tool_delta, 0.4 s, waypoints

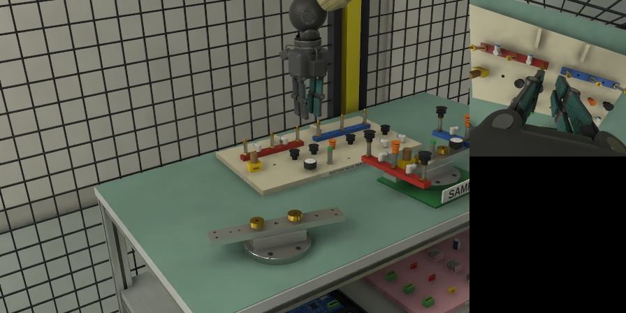R 150 454 1280, -1 100 0, 90 1 43, 24. Base. Camera 570, -3 41 91, 100 7 0

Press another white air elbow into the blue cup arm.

R420625513500499500500 B500500500
